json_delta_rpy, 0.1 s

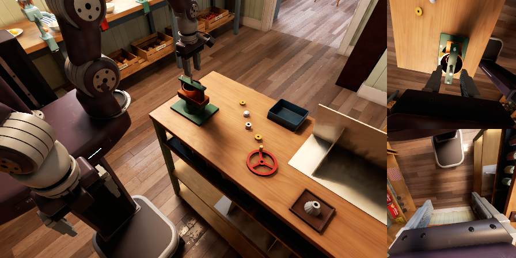R 285 -10 265, 0 0 -100, 0 100 0, 94. L 65 546 221, 1 2 -100, -3 -100 -2, 43. Base. Camera 579 22 693, -48 46 -75, 75 66 -7

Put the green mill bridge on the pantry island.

{"left": {"position": {"x": -1.9, "y": 0.4, "z": 0.0}}}
